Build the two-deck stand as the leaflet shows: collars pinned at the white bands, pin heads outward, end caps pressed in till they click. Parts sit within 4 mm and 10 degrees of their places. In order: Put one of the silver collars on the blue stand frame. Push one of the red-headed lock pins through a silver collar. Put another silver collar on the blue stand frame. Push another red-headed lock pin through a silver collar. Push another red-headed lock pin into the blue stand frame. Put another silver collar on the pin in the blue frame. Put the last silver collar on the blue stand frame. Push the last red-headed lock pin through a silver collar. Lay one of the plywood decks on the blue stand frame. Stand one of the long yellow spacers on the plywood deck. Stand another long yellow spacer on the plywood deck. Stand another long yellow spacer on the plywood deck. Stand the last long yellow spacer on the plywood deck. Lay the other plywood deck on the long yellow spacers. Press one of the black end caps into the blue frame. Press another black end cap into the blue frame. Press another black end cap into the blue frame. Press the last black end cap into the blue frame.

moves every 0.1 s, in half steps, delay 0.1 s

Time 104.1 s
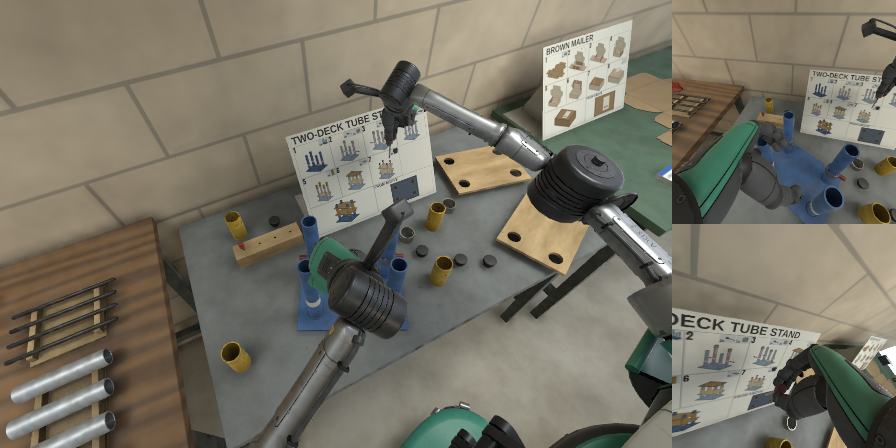C552 R534628419501600499525501597006t515534624i524554626m507557625r490543556l478541552e589593340 L508617324538583541581492442059t515490624i524416625m506416625r490459566l478460559e464621229

B485445500
Rt500508498i500497499 B485447500
B485448500
B486450500
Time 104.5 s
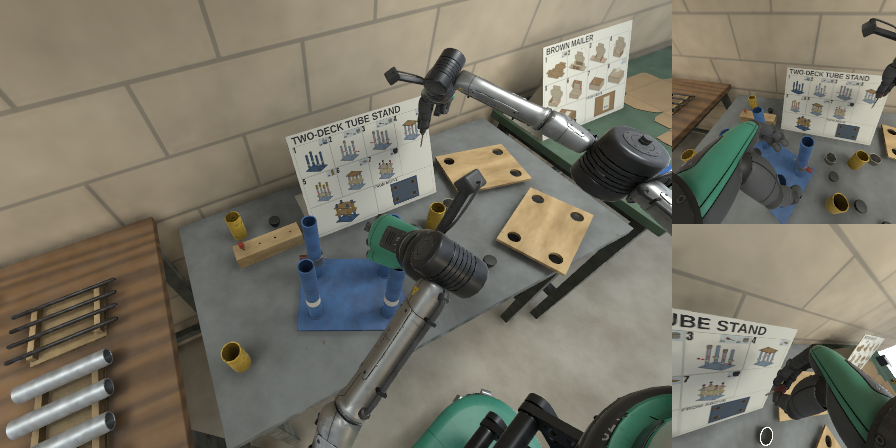C552 R554628429500600499525501597006t515535624i524554626m507557625r490543556l478541552e612593350 L527617333538583541581492442059t515490624i524416625m506416625r490459566l478460559e486621239

B487453500
B488456500
B488459500
B489462500
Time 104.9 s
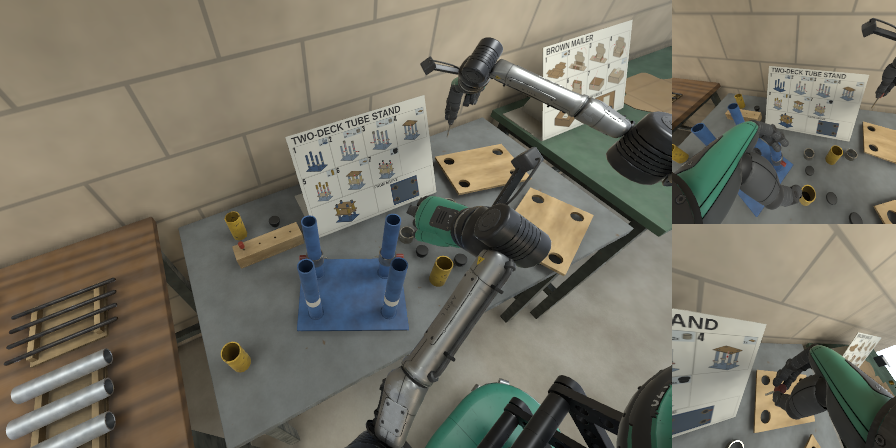C552 R576628438500600499525501597006t515535624i524554626m507557625r490543556l478541552e631593359 L549617343538583541581492442059t515490624i524416625m506416625r490459566l478460559e506621248

B491466500
B492471500
B493475499
B494479500
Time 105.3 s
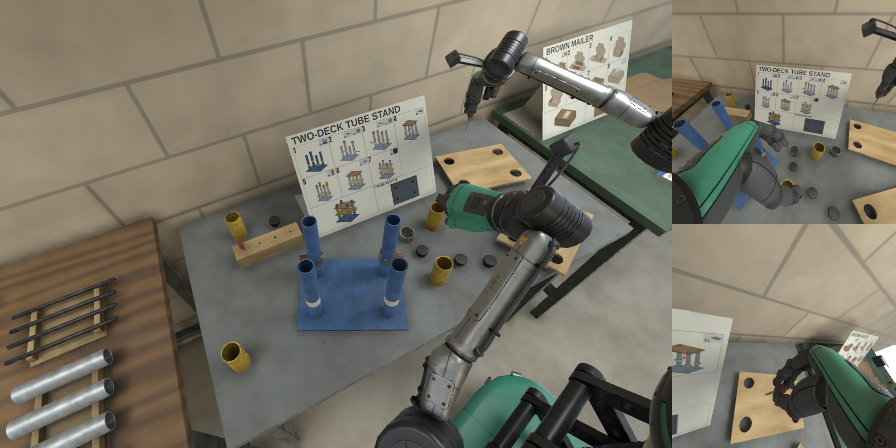C552 R588628444500600499525501597006t515535624i524554626m507557625r490543556l478541552e646593366 L562617348538583541581492442059t515490624i524416625m506416625r490459566l478460559e520621255

B496484500
B497490500
B498494500
hold
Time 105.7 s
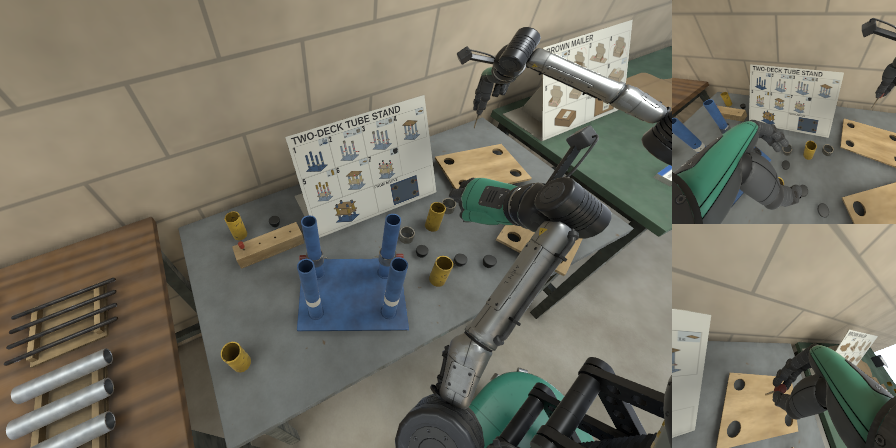C552 R595628447500600499525501597006t515535624i524554626m507557625r490543556l478541552e653593369 L569617352538583541581492442059t515490624i524416625m506416625r490459566l478460559e527621258

hold
hold
hold
hold
L490508520503512498500
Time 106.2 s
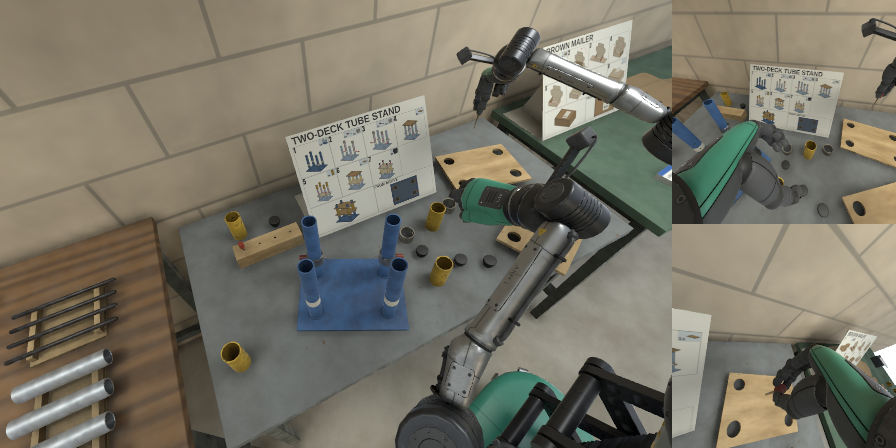C552 R595628447501600499525501597006t515535624i524554626m507557625r490543556l478541552e653593369 L569617352538583541581492442059t515490624i524416625m506416625r490459566l478460559e528621258

L475520540509524496500
L464538560515532494500
L462556574520536493500
L472580574520528493500
